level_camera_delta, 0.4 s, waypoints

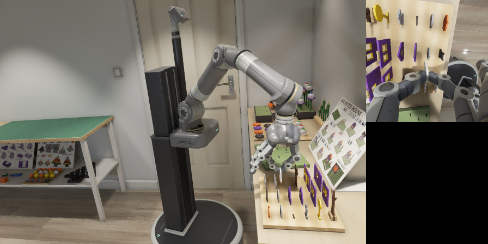R 300 505 887, -7 100 1, -98 -7 18, 0, tips 0 -12 175, 30 100 174, 0 10 177, -30 98 175. Base. Camera 649, -4 31 95, 99 12 0

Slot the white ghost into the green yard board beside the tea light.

R539507592501504500500t500511494i500495502m500480490r500497500 B500500500
